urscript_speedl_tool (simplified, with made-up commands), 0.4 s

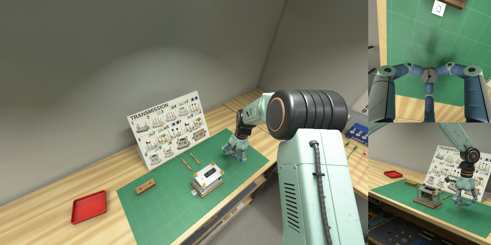R 261 672 506, 0 100 0, -38 0 93, 28, tips 0 -22 132, 19 10 131, -20 11 131. Base. Camera 725, 0 66 75, 100 0 0

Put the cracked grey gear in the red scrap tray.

speedl(in_tool([0.196, 0.098, -0.047, 0.00, -0.01, -0.66]), a=5)
rq_move(232)
set_thumb([0.000, 0.000, 0.000])
set_index([0.000, 0.000, 0.000])
set_middle([0.000, 0.000, 0.000])
set_base([0.000, 0.000, 0.000])
